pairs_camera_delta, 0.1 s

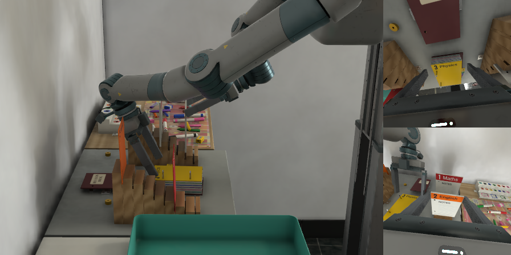R -9 -68 1845, -88 44 15, -1 -34 94, 104. L -108 108 1702, 43 85 29, 4 -34 94, 128. Base. Camera 760, 1 -94 -34

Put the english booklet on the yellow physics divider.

R: position x=+0 y=-35 z=-14 rotation rx=+0.1 ry=+0.0 rz=+0.3 grip=-8 | L: position x=+2 y=-39 z=-16 rotation rx=-0.1 ry=-1.3 rz=+3.7 | base forward=+0 left=+0 turn_left=+0.0
